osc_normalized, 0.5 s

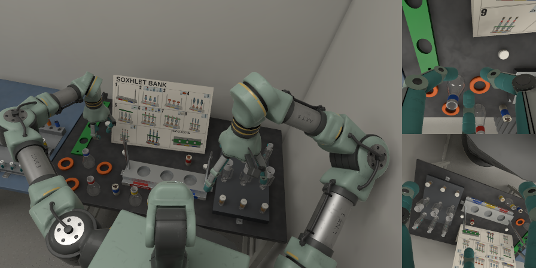R 310 -51 431, 0 0 -100, 0 100 0, 142, tips 0 -82 147, 71 41 147, -71 41 147. L 516 493 124, 0 0 -100, 64 -77 0, 37, tips 0 27 147, 23 -13 147, -23 -13 147. Base. Camera -122 -49 1008, 66 14 -74, 31 -95 10

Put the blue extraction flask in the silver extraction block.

[0.000, 0.000, 0.000, 0.000, 0.000, 0.000, -1.00, 0.000, 0.000, 0.000, 0.000, 0.000, 0.000, 0.000, 0.000, 0.000, -0.160, 0.037, 0.131, 0.000, 0.000, 0.000, 0.48, 0.000, 0.000, 0.000, 0.000, 0.000, 0.000, 0.000, 0.000, 0.000, 0.000, 0.000, 0.000]
